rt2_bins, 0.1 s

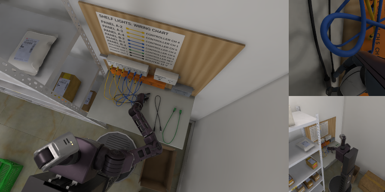R 525 -179 872, 45 -55 -71, 81 58 6, 12, tips 12 22 105, 13 57 106, 5 37 62, -8 34 56, -18 33 50. Base. Camera 170 -274 1977, 31 10 -94, 31 -95 1

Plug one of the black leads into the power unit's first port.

0 128 128 125 128 127 127 217 128 128 128 128 128 128 128 128 128 128 128 128 128 128 128 128 128 128
